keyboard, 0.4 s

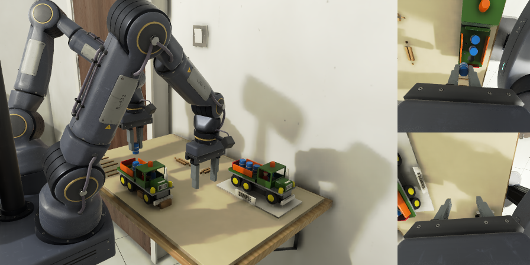R 27 421 809, -1 100 1, -74 0 -67, 60. L -202 390 985, 0 100 1, -74 1 -67, 20. Base. Camera 531, 1 33 95, 100 -2 0

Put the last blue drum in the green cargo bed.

L> a8 f23 s15 x20
